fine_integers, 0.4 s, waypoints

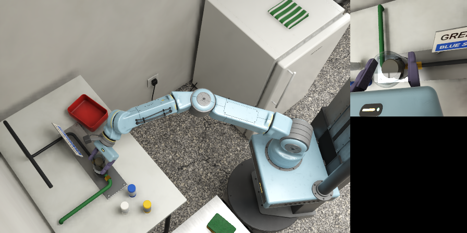R 877 -6 113, 64 45 -62, 57 -82 -1, 67. Base. Camera 707 643 1583, -11 -48 -87, -99 13 5
87683,-560,11278,-24932,-7759,-12058,6682,0,0,0

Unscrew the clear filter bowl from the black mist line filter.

86614,-1630,10917,-27568,-2102,-13368,6682,-2,-3,0
